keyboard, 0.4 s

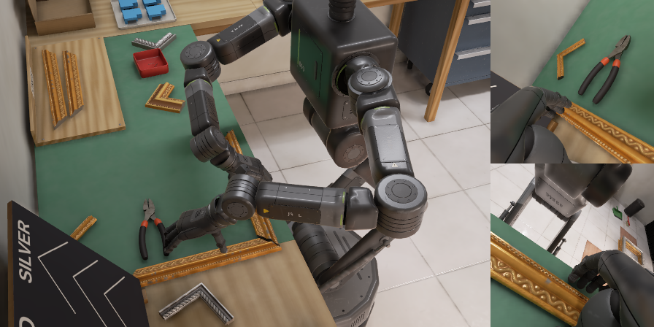R 5 1095 1068, 0 100 0, 96 0 27, 60, tips 15 9 124, 21 84 125, 4 84 125, -13 85 122, -27 87 109. L -109 1003 799, 0 100 0, 98 0 -21, 96, tips 15 12 123, 21 -106 124, 4 -106 125, -13 -107 121, -28 -104 102. Base. Camera 1109, 0 69 73, 100 0 0

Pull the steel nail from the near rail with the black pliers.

R> f2 x14 thumb 0 6 0 index 0 -8 0 middle 0 -7 0 ring 0 -7 0 little 0 -8 0
